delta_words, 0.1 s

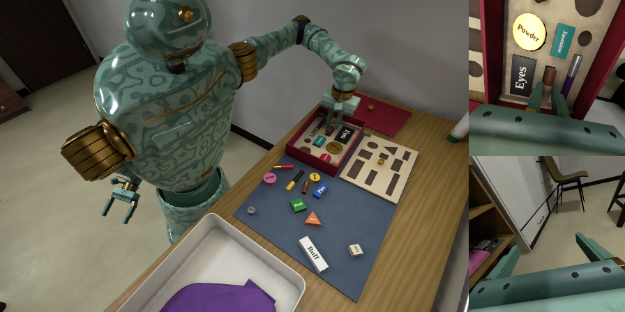R -591 870 467, -33 28 -90, -93 4 36, 110. L 310 585 652, -1 100 0, -78 0 63, 18. Base. Camera 1367, -7 74 66, 100 9 0

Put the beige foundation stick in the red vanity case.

R right 0 L right 1 down 3 close 6 B500500500
